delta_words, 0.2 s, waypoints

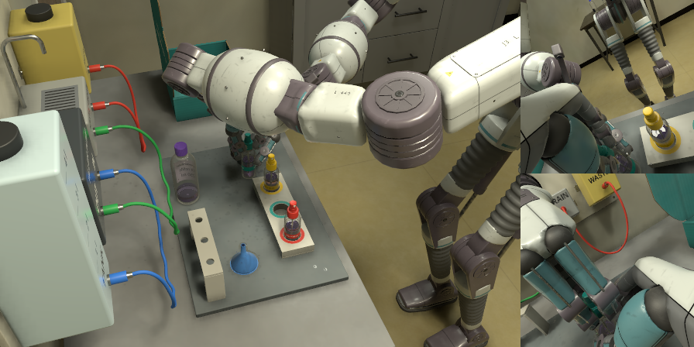R -42 837 977, -27 50 -82, -95 0 31, 25, tips 22 34 153, 31 80 154, 6 79 155. L -42 791 970, 0 100 1, -85 0 -53, 14, tips 22 -42 153, 30 -74 154, 5 -78 154. Base. Camera 901, -1 67 74, 100 2 0

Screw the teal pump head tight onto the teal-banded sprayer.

R near 1 tipaway 0 close 14t503535487i499478492m500486494 L down 1 ccw 1 open 1t500501500i500499500m500499500 B500500500
